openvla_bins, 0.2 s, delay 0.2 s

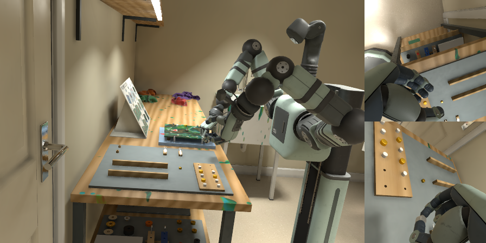R 111 91 1366, -10 97 24, -69 10 -71, 2, tips 15 27 90, 15 47 92, 6 37 54, -8 35 48. L 79 22 905, -62 -1 78, -6 -100 -6, 25, tips 12 -21 105, 18 -58 106, 4 -58 106, -10 -58 102. Base. Camera 500, 9 -97 -24

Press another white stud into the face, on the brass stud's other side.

124 118 166 128 128 128 0 128 128 128 128 128 128 128 128 128 128 128 128 128 128 128 128 128 128 79 128 128 128 128 128 128 128 128 128 128 128 128 128 128 128
